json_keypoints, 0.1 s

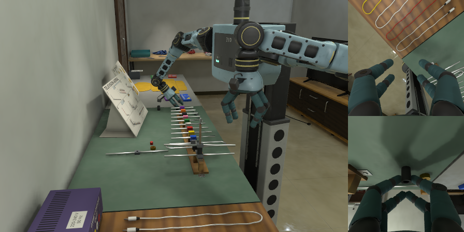R 69 -620 38, -62 18 -76, -27 -96 0, 14, tips 19 -15 131, 19 15 131, -19 5 128, -19 -7 128. L 294 408 314, -2 1 -100, 56 -83 -2, 50, tips 19 33 131, 19 -33 131, -19 -33 131, -19 33 131. Base. Camera 734 1026 579, -34 -88 -33, -93 36 -1
{"right": {"points": [143.0, -641.8, 130.1, 73.4, -604.2, 38.3, 64.1, -636.7, 38.3], "thumb": [18.6, -14.6, 130.5], "index": [18.6, 15.4, 130.9], "middle": [-18.6, 5.4, 127.7], "ring": [-18.6, -6.8, 127.7]}, "left": {"points": [296.4, 406.7, 433.6, 313.9, 378.7, 313.1, 274.8, 436.5, 314.2], "thumb": [18.6, 33.1, 130.8], "index": [18.6, -32.9, 130.8], "middle": [-18.6, -32.8, 131.1], "ring": [-18.6, 32.8, 130.9]}, "base": [0.0, 0.0, 0.000]}

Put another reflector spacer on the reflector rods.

{"right": {"points": [143.7, -639.1, 147.9, 72.1, -608.1, 56.1, 66.7, -627.4, 56.0], "thumb": [18.6, -10.6, 129.5], "index": [18.6, 8.4, 128.9], "middle": [-18.6, 7.4, 128.7], "ring": [-18.6, -8.8, 128.7]}, "left": {"points": [296.5, 406.6, 433.6, 314.1, 378.6, 313.1, 274.9, 436.3, 314.2], "thumb": [18.6, 33.7, 130.9], "index": [18.6, -33.4, 131.0], "middle": [-18.6, -32.4, 130.9], "ring": [-18.6, 32.4, 131.0]}, "base": [0.0, -0.1, 0.000]}
